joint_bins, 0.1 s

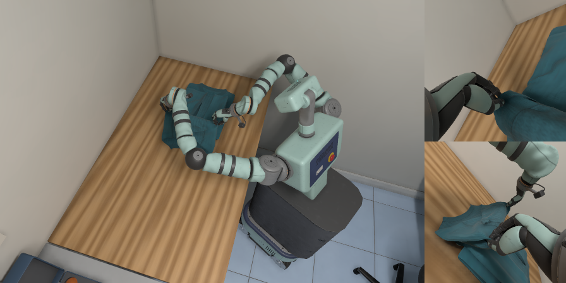R joints 140 27 -84 100 94 -80 107, 481 175 936, 12 7 -99, 86 50 14, 0, tips 13 37 102, 16 49 105, 3 49 104. L joints 105 70 -62 78 102 -90 62, 711 296 936, -3 -1 -100, -100 -5 3, 1, tips 15 -34 103, 19 -46 105, 4 -48 104. Torso joints 87. Base. Camera -54 848 2061, 36 -43 -83, -71 -70 5

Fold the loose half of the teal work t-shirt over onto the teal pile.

126 133 127 132 127 128 128 0 128 128 128 128 128 128 128 128 128 130 122 127 123 128 126 129 0 128 128 128 128 128 128 128 128 128 128 128 128 128
